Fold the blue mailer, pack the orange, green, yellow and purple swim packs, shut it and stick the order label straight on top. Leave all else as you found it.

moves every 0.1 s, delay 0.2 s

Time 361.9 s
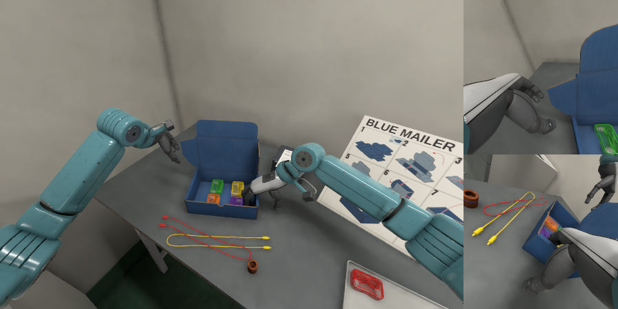C538 R528624341505600499402505519072t515503624i521590625m505589625e595580286 L458595370539591513531500405053t515487624i521419625m504419625e413584284 E500538

R502518499m499505501
R502518499i500502500m499506501
R502519499
R502519499i500503500m498507502
Rm498508502
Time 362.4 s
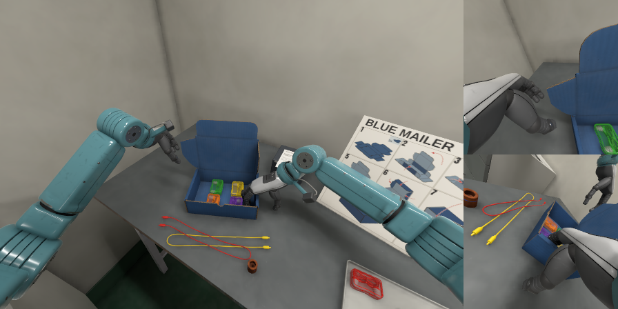C538 R527625341502600500402502519071t515503624i521589625m505588625e595581285 L458595370539591513531500405053t515487624i521419625m504419625e413584284 E500538

R502519499i500504501m498509502
hold
Ri500505501m498510502
Rm498510502
Rm498510501
Ri499506499 Le490491500
Rm499510501 Le482483501
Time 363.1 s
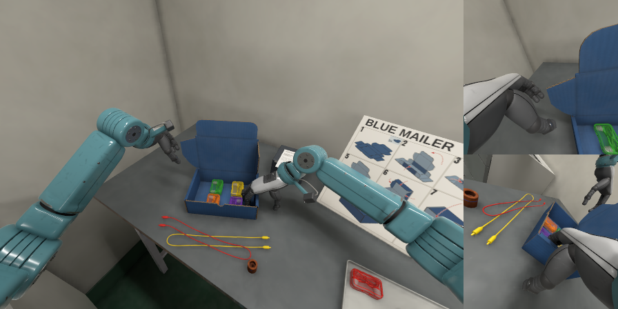C538 R527625341501600500402501519071t515503624i521589626m504589625e595581285 L458595370538591513531500405053t515487624i521419625m504419625e413584285 E500538

R501520499 Le480479502
Ri499506499 Le482478502
Le483477502
Ri499507499m499510502 Le485477501
Le490483501
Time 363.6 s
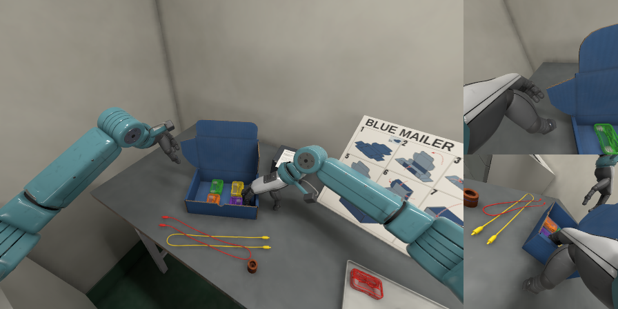C538 R527625341501600500402501519072t515503624i521589626m504590625e595581285 L458595370538592513532500405053t515487624i521419625m504419625e406576285 E500538

hold
Rm499511502 L499502502
Ri500501500
R502520499i500499500
Rm499512503
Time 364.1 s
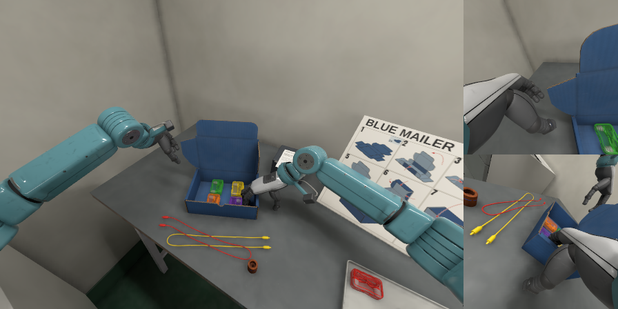C538 R527625341501600501402501519075t515503624i520595625m504589624e595581285 L458595370538591513532500405053t515487624i521419625m504419625e402569286 E500538

Ri500498500 L504501502
Ri500497501m498513503 L515500500500499499500
Ri500496501m498514503 L522499496
R503520498i500496501 L521499492500500499500
Ri500495501m498515503 L515500488501500499500
Ri501494501 L508501484501501499500
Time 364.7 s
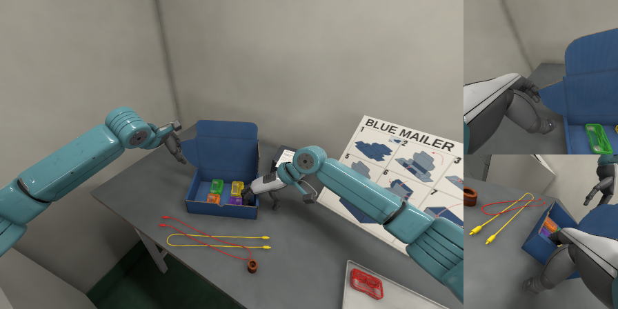C538 R527625342501600501402501519074t515503624i521595625m505589624e595581285 L464594368539591513532500405053t515487624i521419625m504419625e404570287 E500538

Ri501493501m498516503 L505502481501502499500
L504503479502503499500
Ri500492500m497517503 L506505479504504499500
L510505482505505498500m500504499
Ri500493500 L514504486506507497500e492505490
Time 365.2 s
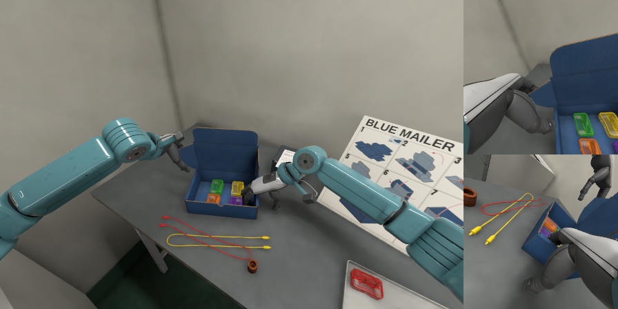C538 R527625342501600501402501519073t515503624i521593625m505588625e595581285 L468594358541590516530503405055t515487624i521418626m504416626e401573284 E500538

Rm497518502 L518503491507508496500i501505500m500504499
L520503497508509496500m500501500
Rm497518502 L520502503508509497500i502507500m500499501
Ri500498501m497519502 L519501508507509497500i502508500
L516502512506508497500m500499500
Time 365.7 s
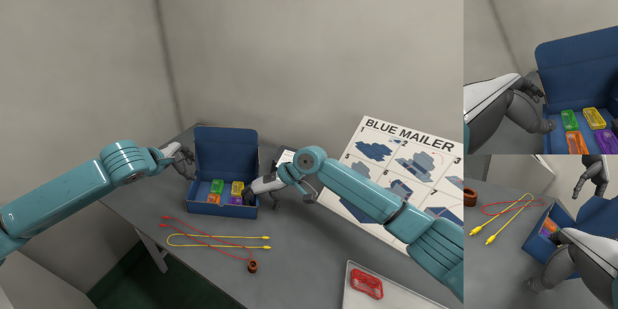C538 R527625342501600501402501519071t515503624i521589625m504589625e595581285 L475595353548585522519514403054t515487624i520416625m504421625e398576279 E500538

L513503514506506497500
Ri500498500m497519501 L510503514505505497500i501500500
L508502513504504498500i501498500
L506502513502503499500i501497500
Ri500499500m497519501 L506502513501502499500i501496500
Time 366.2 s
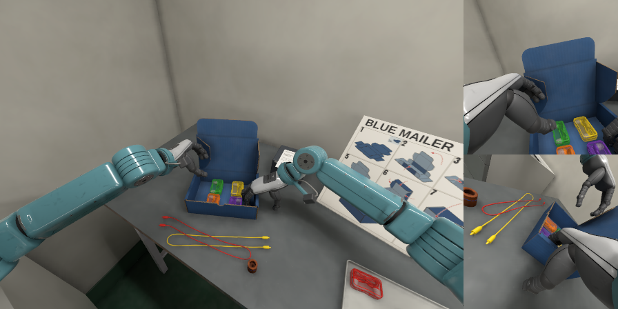C538 R527625342501600501402501519072t515503624i521589626m504590625e595581285 L482595358554580525509524403051t515487624i521424625m504419625e401579279 E500538

L506501512i500496500
Rm497519501 L504502510
Rm497519501 L502502507
Rm497519501 Lm501498501
Li499500500
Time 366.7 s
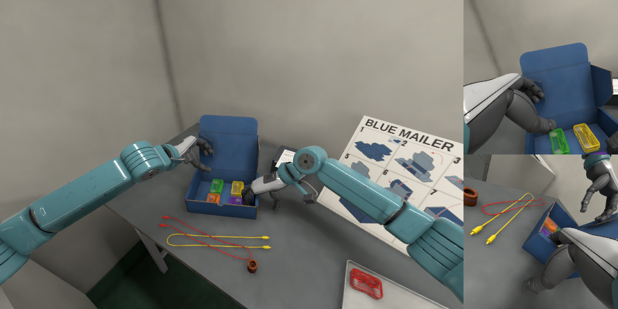C538 R527625342501600501402501519073t515503624i521590625m504591625e595581285 L485595363556579525507526404052t515487624i522419625m504421625e404579282 E500538

Lm501497501
L500502502t500498500i499502500m500501500
L497497487t500492500i500507500m500507500
L493491469t500492500i500508500m500508500e480497487
Ri500499500 L492486463499500502500t500493499i500504500m500503499e478492487
L493483467498501504500t501482496i500511498m500506498
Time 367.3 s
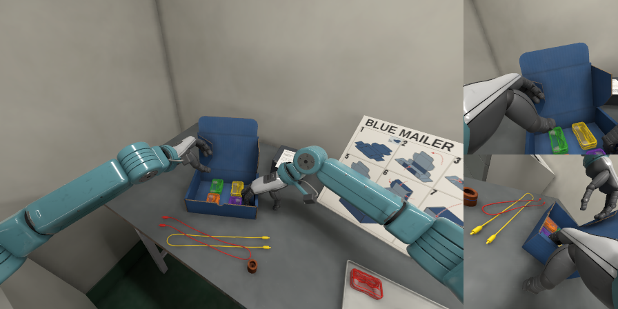C538 R527625342501600501402501519073t515503624i521590625m504591625e595581285 L484594358556579525507526404044t515483625i521424625m504424626e403579281 E500538

L497480478496502506500t502471492i500518496m500510497
L500478489494502509500t503470490i499520494m500511497
Ri501499500m497519501 L505476500493502512500t502480493i499514496m500510498
L508476507492503514500t498520507i500488504m500496503
L509476512491504516500i501488504
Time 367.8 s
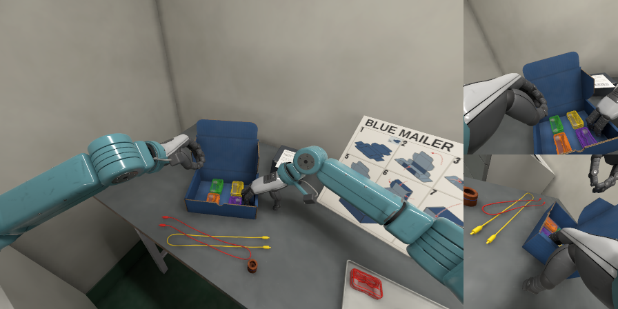C538 R527625342501600501402501519073t515503624i521591625m504591625e595581285 L482584345550584521503522403001t517455618i521443622m504436623e397573280 E500538

Rm497518501 L509475514491504516500
L510475514491503516500
L511475515492503516500t500503500m500499500
Ri500499501 L510476517492503515500
L510477519493503514500
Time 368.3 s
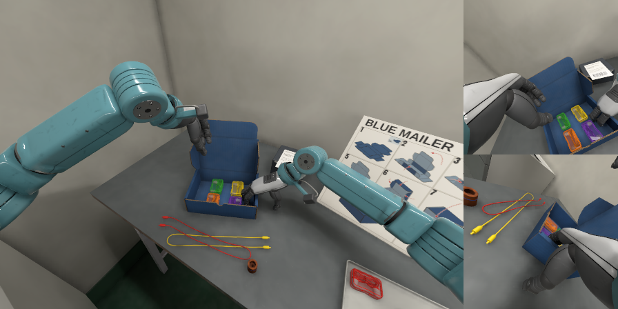C538 R527625342501600501402501519073t515503624i522590625m504591625e595581285 L487570349523597504493505400028t515475625i521432625m504432626e411557295 E500538

L509479523494502512500
L508482529495502509500
L506489534497501506500
Ri499499500m498517501 L505496537
L503506533500500501500
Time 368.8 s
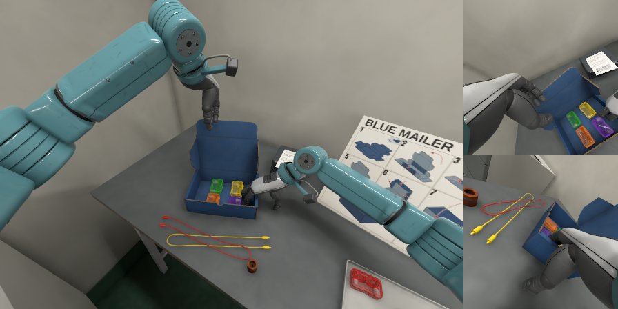C538 R527625342501600501402501519074t515503624i521591626m504592625e595581285 L491558360501600491488492401029t515475624i521431625m504431625e430540302 E500538

L502515527
Ri499499499 L501523519
L500526512
Rm498516501 L500520507
hold
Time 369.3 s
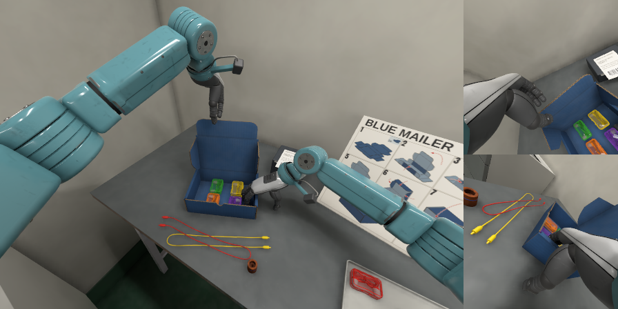C538 R527625342501600501402501519073t515503624i521590625m504592625e595581285 L493563372499600491488490401029t515475624i521431625m504431625e442537303 E500538

Ri500501500
Ri501501501
Ri501501501
Rm498516502
hold
Ri501501500 L499503504
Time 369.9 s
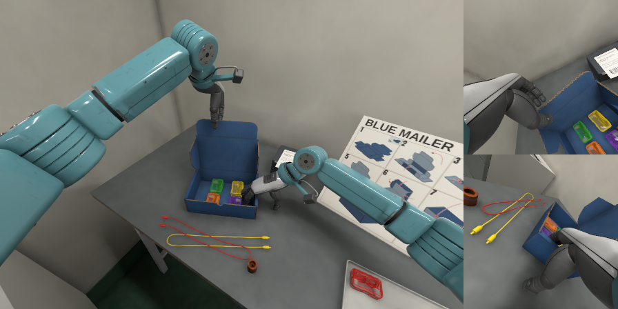C538 R528625342501600501402501519073t515503624i521590625m504592625e595581285 L493566372499600491488491401029t515475624i521431625m504431625e442540303 E500538

Ri501502500m497515502 L498504506
hold
hold
Rm497515502
hold
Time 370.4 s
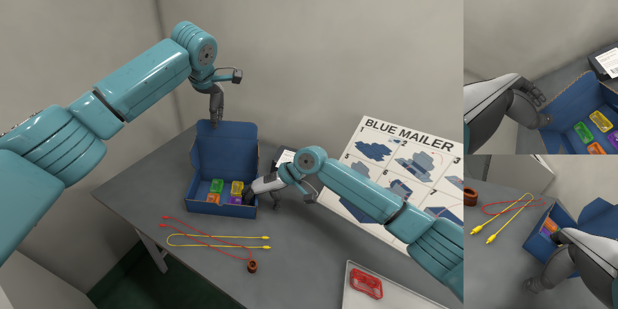C538 R528625342501600501402501519073t515503624i521590626m504592625e595581285 L492567373499600491488491401029t515475624i521431625m504431625e442540303 E500538

Rm497514502
Ri501503500 Lt500494500i500505500m500505500
hold
Li500505500m500505500
Lt500495500i500505500m500506500
Lt500496500i500505500m500505500
Ri501503499 Lt500496500i500505500m500506500
Lt500495500i500505500m500506500
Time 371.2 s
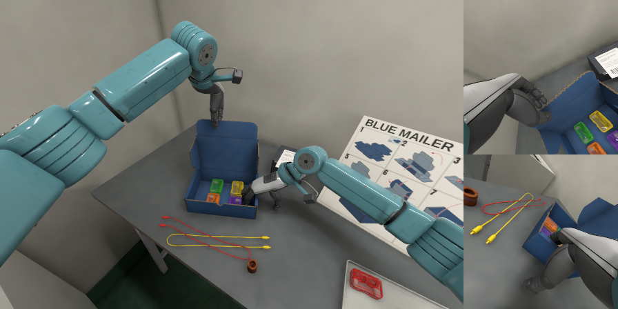C538 R528625342501600501402501519073t515503624i521590626m504592625e595581285 L492567373499600491488491401017t515469624i521437625m504437626e442540303 E500538

Rm497513502 Lt500495500i500505500m500506500
Ri500499500 Lt500495500i500506500m500506500
Lt500495500i500506500
Ri499498501 Lt500497499i500502499m500502499
Lt501491496i499504497m500503497
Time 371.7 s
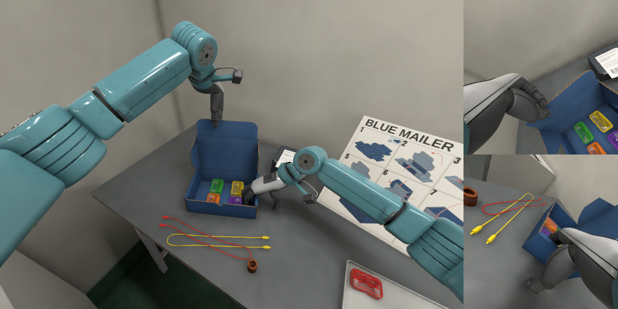C538 R527625342501600501402501519074t515503624i522593625m504591625e595581285 L492567373499600491488491401002t515463625i521445626m504446626e442540303 E500538

L500503503t501484494i499508496m500505497
Lt502483493i499509496m501506497
Ri500499500
Rm498514502 L500502502501500500500m501507497
L499501500506500500500e484502499
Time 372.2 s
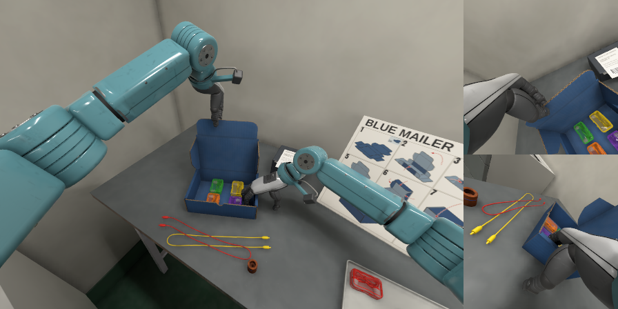C538 R527625342501600501402501519073t515503624i521591626m504591625e595581285 L492567373499600491488491401000t515460624i521447625m504447625e442540303 E500538

L499501496513500499500
L499501493517500498500
L499502493518501497500
L499502493517501498500
Rm498515502 L499503493517500498500
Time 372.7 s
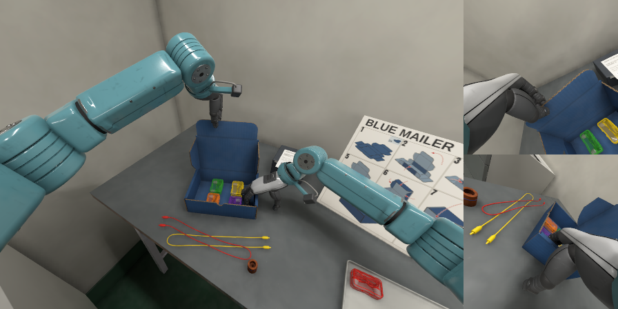C538 R527625342501600501402501519073t515503624i521591626m504591625e596581285 L492567371501599511488511401000t515460624i521447625m505447626e433543303 E500538

L499504493517500497500
Ri499498499 L499505493517500497500
L499507493517500498500
Rm499515502 L499508493517500498500t501486495i500510496m500508496
Ri500501500 L499510492517500498500
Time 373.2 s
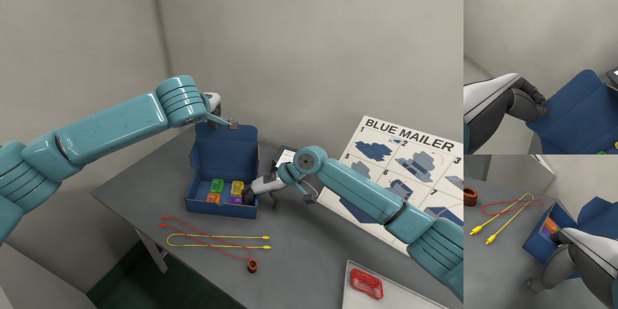C538 R527625342501600501402501519073t515503624i521590625m504591625e596581285 L492567367505590542489543410000t515459623i521447625m505447626e421552300 E500538

L499513493517500498500e488519492
Ri501501501 L499515493517500498500e490520491
L500518494517500498500e493523491
L500521495517500498500t502489496i498512495m500510495
L500524497516500499500
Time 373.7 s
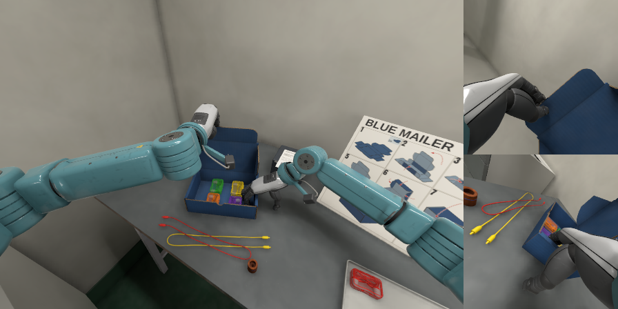C538 R527625342501600502402501519073t515503624i521591625m504591625e596582285 L491568363509571570491570429000t515458623i522445626m504445626e414561296 E500538

L500527498516500499500t502488495m500509496
L499529500516500499500
L499531501515500499500
L500529503516500498500e506521491
L500528504514500498500
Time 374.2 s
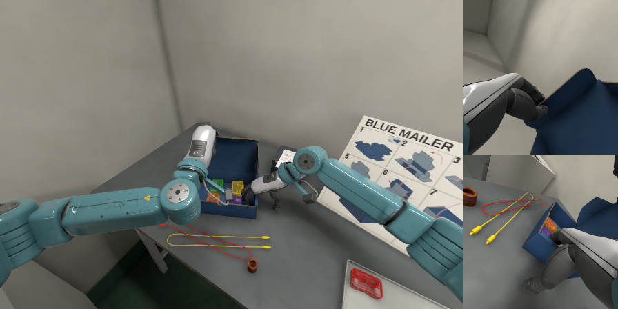C538 R527625342501600502402501519073t515503624i521591625m504591625e595581285 L491574360512544589494590456000t515456622i521444626m503444627e412573290 E500538

Rm498514502 L501526506512500499500t502486495i499511496m501508496
L501520506507499500500
hold
hold
hold
